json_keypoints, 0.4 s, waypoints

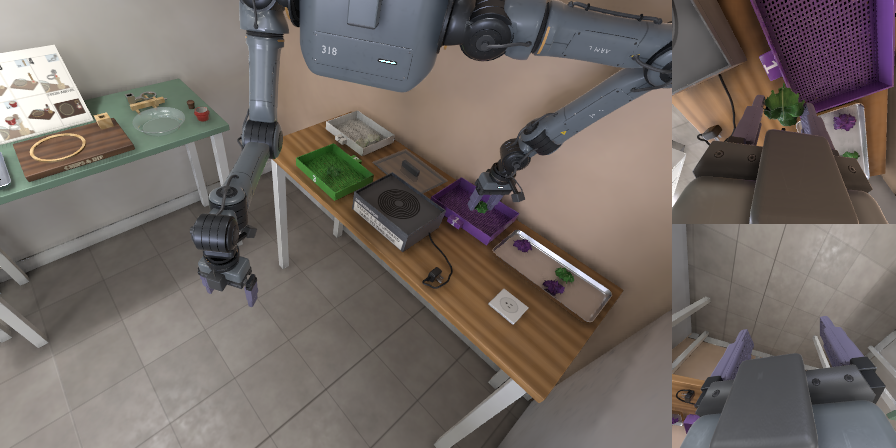R 516 -148 159, 0 0 -100, 0 -100 0, 94. L -45 419 140, -7 -7 -99, -41 91 -4, 53. Base. Camera 882 163 876, -67 -15 -73, -29 95 7
{"right": {"points": [515.9, -147.6, 279.5, 515.8, -90.6, 159.4, 515.8, -204.6, 159.5]}, "left": {"points": [-36.0, 427.4, 259.0, -59.8, 452.1, 138.3, -29.8, 385.2, 141.0]}, "base": [0.0, 0.0, 0.000]}

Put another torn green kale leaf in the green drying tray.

{"right": {"points": [516.0, -147.5, 279.6, 516.0, -90.5, 159.6, 516.0, -204.5, 159.6]}, "left": {"points": [-52.8, 287.3, 257.2, -87.4, 301.1, 137.5, -43.9, 242.4, 140.4]}}
